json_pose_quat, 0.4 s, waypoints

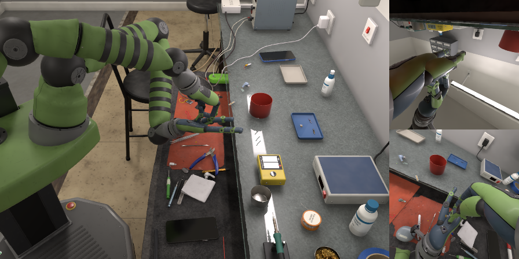R 332 516 171, -20 -1 -98, 73 66 -16, 0, tips 16 33 146, 16 55 144, 6 34 76. L 341 570 230, 15 53 83, -99 5 14, 55, tips 78 -102 100, 37 -166 108, 6 -179 113. Camera 909 -84 895, -52 52 -68, 71 71 0
{"right": {"position": [0.332, 0.516, 0.171], "rotation": [0.091, -0.409, -0.907, 0.047], "gripper": 0.000, "thumb": [0.016, 0.033, 0.146], "index": [0.016, 0.055, 0.144], "middle": [0.006, 0.034, 0.076]}, "left": {"position": [0.341, 0.570, 0.230], "rotation": [0.680, -0.144, 0.251, 0.674], "gripper": 0.055, "thumb": [0.078, -0.102, 0.100], "index": [0.037, -0.166, 0.108], "middle": [0.006, -0.179, 0.113]}}

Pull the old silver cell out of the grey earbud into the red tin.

{"right": {"position": [0.332, 0.514, 0.169], "rotation": [0.148, -0.401, -0.904, 0.012], "thumb": [0.016, 0.036, 0.146], "index": [0.016, 0.052, 0.143], "middle": [0.006, 0.034, 0.074]}, "left": {"position": [0.347, 0.562, 0.234], "rotation": [0.677, -0.084, 0.239, 0.691], "middle": [0.006, -0.179, 0.114]}}
